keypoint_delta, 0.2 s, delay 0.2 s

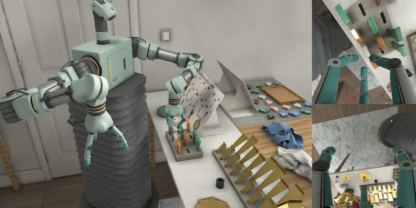R -205 596 761, 0 100 0, 47 0 88, 142, tips 0 -82 147, 71 41 147, -71 41 147. L 77 807 1191, 0 100 0, 98 0 20, 31, tips 0 24 147, 21 -12 147, -20 -11 146. Base. Camera 969, -1 49 87, 100 3 0

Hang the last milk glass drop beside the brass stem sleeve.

Ri500500500 L499514500505500502497501500t500499499i500500500m500500500 B500500500
